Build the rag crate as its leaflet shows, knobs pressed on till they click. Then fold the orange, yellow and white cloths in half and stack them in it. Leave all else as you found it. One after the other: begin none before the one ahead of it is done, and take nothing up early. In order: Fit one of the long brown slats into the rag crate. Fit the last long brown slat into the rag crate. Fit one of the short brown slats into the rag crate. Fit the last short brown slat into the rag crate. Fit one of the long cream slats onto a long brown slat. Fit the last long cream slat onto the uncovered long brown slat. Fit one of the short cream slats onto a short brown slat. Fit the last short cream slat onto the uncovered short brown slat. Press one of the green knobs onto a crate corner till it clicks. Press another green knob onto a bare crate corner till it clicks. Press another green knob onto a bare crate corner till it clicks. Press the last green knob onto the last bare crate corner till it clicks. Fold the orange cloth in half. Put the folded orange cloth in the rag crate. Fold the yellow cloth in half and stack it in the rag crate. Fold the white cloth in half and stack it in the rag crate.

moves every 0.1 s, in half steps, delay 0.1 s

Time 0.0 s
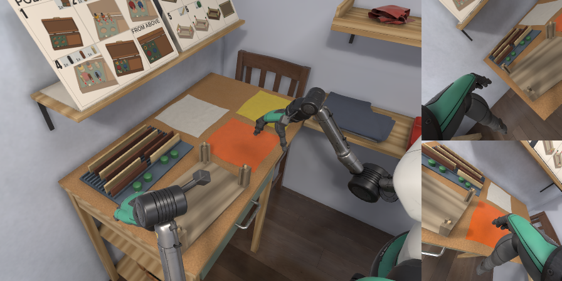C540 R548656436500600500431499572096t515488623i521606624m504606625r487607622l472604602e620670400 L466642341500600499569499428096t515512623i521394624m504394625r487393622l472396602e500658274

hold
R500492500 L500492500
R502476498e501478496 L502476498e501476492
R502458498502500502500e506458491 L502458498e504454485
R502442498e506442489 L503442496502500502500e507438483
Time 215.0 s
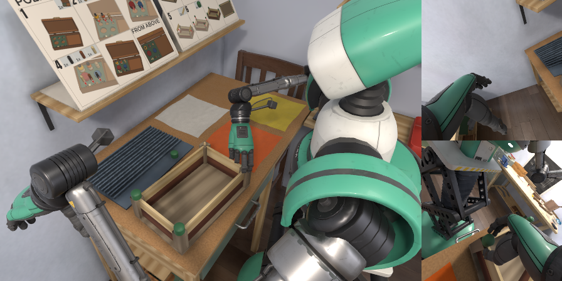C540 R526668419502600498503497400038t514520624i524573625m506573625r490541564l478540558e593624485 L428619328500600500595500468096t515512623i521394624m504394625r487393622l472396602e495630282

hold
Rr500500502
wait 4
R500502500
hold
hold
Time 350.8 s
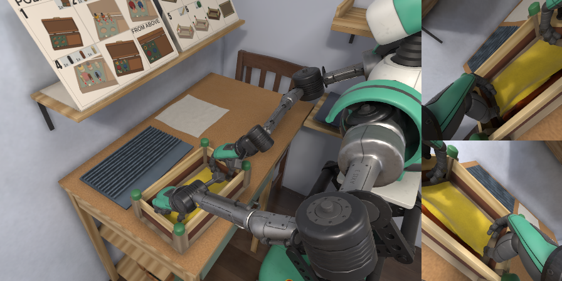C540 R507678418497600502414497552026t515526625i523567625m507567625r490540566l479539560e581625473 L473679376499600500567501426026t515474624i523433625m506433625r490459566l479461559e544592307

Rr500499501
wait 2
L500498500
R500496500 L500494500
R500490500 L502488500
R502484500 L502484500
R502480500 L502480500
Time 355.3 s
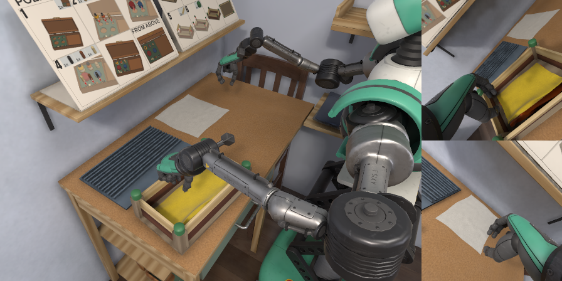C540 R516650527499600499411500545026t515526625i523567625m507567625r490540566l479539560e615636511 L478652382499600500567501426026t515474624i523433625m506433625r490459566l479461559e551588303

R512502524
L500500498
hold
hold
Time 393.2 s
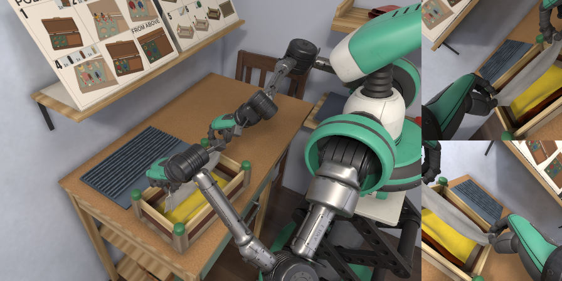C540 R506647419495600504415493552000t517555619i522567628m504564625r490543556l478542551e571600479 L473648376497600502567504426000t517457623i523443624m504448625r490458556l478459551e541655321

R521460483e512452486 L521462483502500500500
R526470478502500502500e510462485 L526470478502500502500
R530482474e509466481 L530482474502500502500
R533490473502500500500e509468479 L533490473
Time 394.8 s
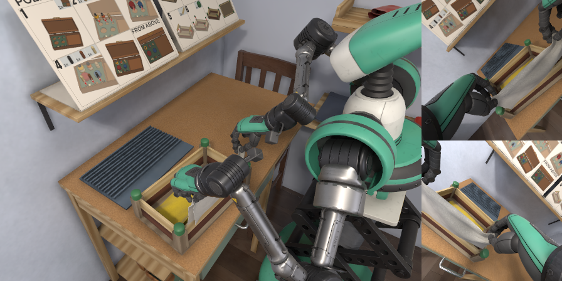C540 R523641405492599508415490552000t517555619i522567628m504564625r490543556l478542551e576585469 L489643363494600505567508426000t517457623i523443624m504448625r490458556l478459551e555659316

R500498500500500502500
R500498500
hold
hold
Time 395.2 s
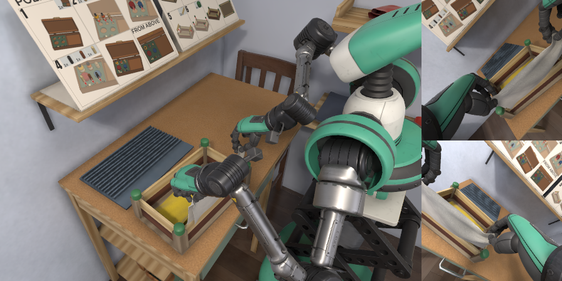C540 R523641405491599507415489552000t517555619i522567628m504564625r490543556l478542551e576584469 L489643363494600505567508426000t517457623i523443624m504448625r490458556l478459551e554659316

hold
hold
hold
R502498500 L502498498
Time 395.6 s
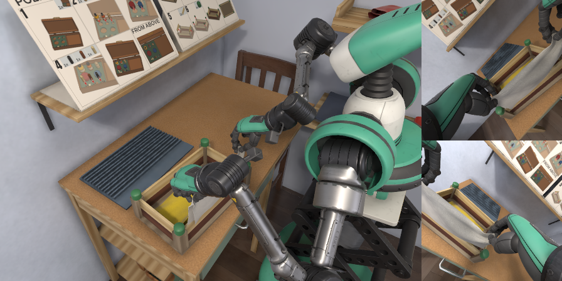C540 R522641405492599507415489552000t517555619i522567628m504564625r490543556l478542551e576584469 L489643363494600505567508426000t517457623i523443624m504448625r490458556l478459551e554659316

R502496498498500498500 L502496498498500500500
R505494497497500495500 L505494497496500497500
R505492495497500495500e506488499 L507492497497500495500
R507490495495500493500e511482498 L507490495495500493500e496480489
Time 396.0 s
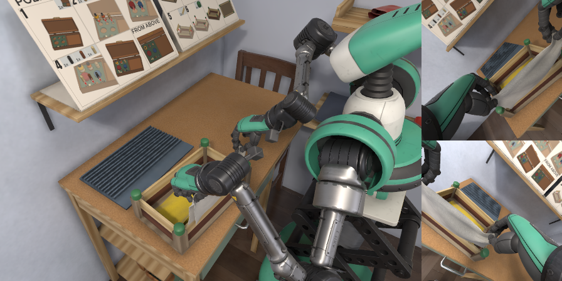C540 R523640405494600506415492552000t517555619i522567628m504564625r490543556l478542551e576584469 L490642362495600503567506426000t517457623i523443624m504448625r490458556l478459551e554658315

R509488493495500493500e511482498 L509488493493500493500e497474483
R511492492493500493500e508488499 L511492492493500493500e501476484
R512496490493500493500e506488499 L511496492495500493500e504482486
R512500490495500493500e507490497 L512502490495500493500e508484489
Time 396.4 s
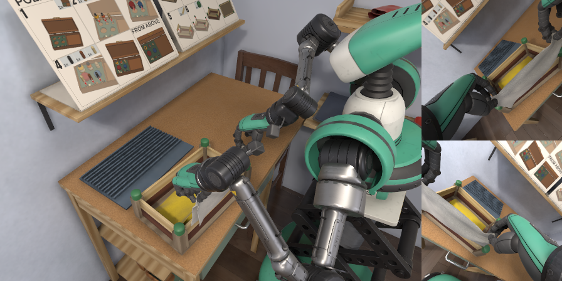C540 R525639403499600501415498553000t517555619i522567628m504564625r490543556l478542551e578581468 L492640361500600499567499426000t517457623i523443624m504448625r490458556l478459551e554653312

R512504490495500493500e505490495 L512506490495500493500e512488490
R511506492 L509504491497500495500e512490490
R507504495496500497500 L507502495498500498500e511490492
L504502499498500498500
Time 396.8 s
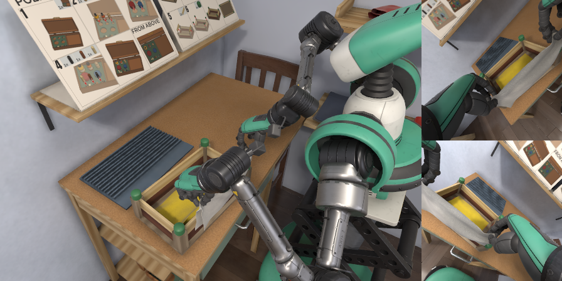C540 R528640401502600499415502552000t517555619i522567628m504564625r490543556l478542551e579580468 L494641359504600497567495426000t517457623i523443624m504448625r490458556l478459551e556651310

L502500500
R502500500
hold
hold
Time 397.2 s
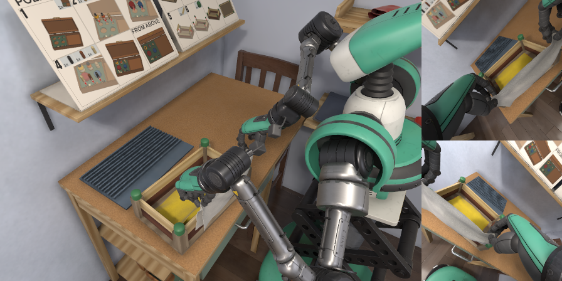C540 R528640401502600498415503552000t517555619i522567628m504564625r490543556l478542551e579580468 L494641359504600496567494426000t517457623i523443624m504448625r490458556l478459551e556650310

hold
hold
hold
hold
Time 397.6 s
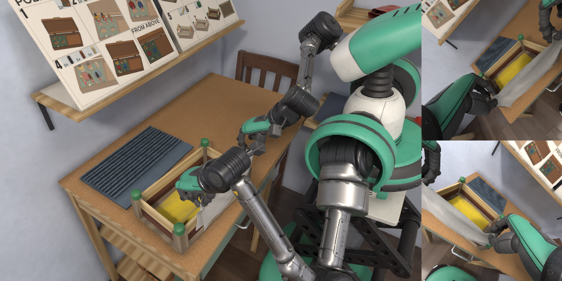C540 R528640401502600498415503552000t517555619i522567628m504564625r490543556l478542551e579580468 L494641359504600496567494426000t517457623i523443624m504448625r490458556l478459551e556650310

hold
hold
hold
R500504500 L500502500
R500508500 L500508500
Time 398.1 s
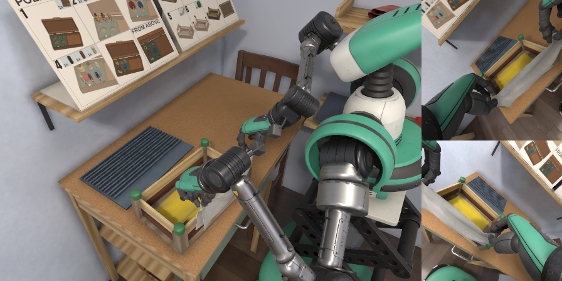C540 R528640401502600498415503552000t517555619i522567628m504564625r490543556l478542551e579580468 L494641359504600496567494426000t517457623i523443624m504448625r490458556l478459551e556651310

R500512500500500498500 L500512500498500498500
R500516500498500498500 L502516500
R500520500498500498500 L500520500498500498500
R502524500498500498500 L500526500498500498500
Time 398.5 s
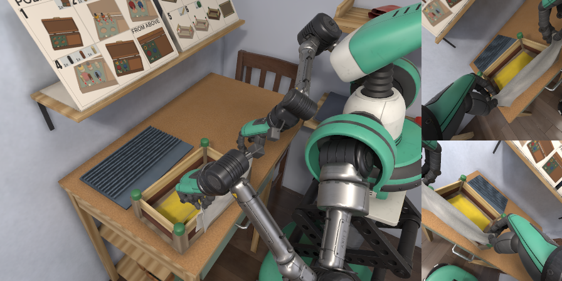C540 R528643401504600498415504552000t517555619i522567628m504564625r490543556l478542551e578581468 L494645359506600495567493426000t517457623i523443624m504448625r490458556l478459551e558652310

R500530500497500495500 L498528502496500497500
R497532504 L497532504496500497500
R491532509496500497500 L491532509496500497500
R483530516e489524517 L484530514498500498500
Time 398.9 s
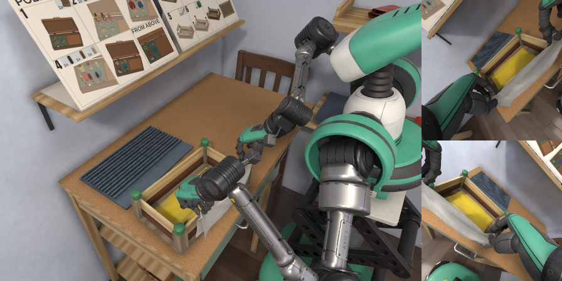C540 R527650402506600496415507552000t517555619i522567628m504564625r490543556l478542551e576584469 L494651359508599493567489427000t517457623i523443624m504448625r490458556l478459551e560653310

R474528520e485536520 L474526520
R470528526500500498500e482546523 L470526524
R469526527e484548526 L467526527498500500500
R467526527498500500500e486546526 L467524527
